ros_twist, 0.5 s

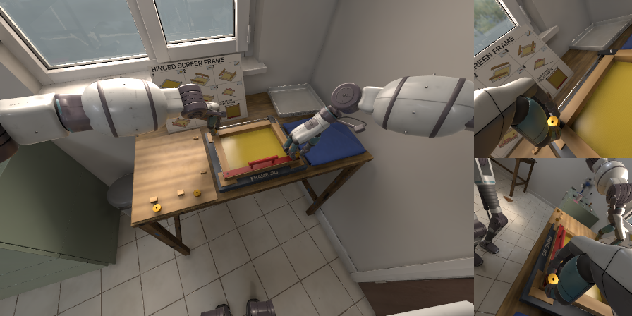R 586 -310 81, 0 0 -100, -7 100 0, 18, tips 22 38 153, 34 77 154, 9 77 154. L 766 15 86, 0 -1 -100, -96 27 0, 17, tips 22 -38 153, 34 -74 155, 9 -76 154. Base. Head -8 54. Camera 185 -10 641, 59 -8 -80, -13 -99 0

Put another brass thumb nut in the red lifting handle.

right_twist: {linear: {x: 0.000, y: 0.000, z: 0.000}, angular: {x: 0.00, y: 0.00, z: 0.00}}
right_gripper: {position: 0.003}
right_thumb: {thumb_x: 0.000, thumb_y: 0.000, thumb_z: 0.000}
right_index: {index_x: 0.000, index_y: 0.000, index_z: 0.000}
right_middle: {middle_x: 0.000, middle_y: 0.000, middle_z: 0.000}
left_twist: {linear: {x: 0.004, y: 0.000, z: -0.003}, angular: {x: 0.00, y: 0.00, z: 0.00}}
left_gripper: {position: 0.002}
left_thumb: {thumb_x: 0.000, thumb_y: 0.000, thumb_z: 0.000}
left_index: {index_x: 0.000, index_y: 0.000, index_z: 0.000}
left_middle: {middle_x: 0.000, middle_y: 0.000, middle_z: 0.000}
cmd_vel: {linear: {x: 0.000, y: 0.000}, angular: {z: 0.000}}
head: {pan: 0.00, tilt: 0.00}
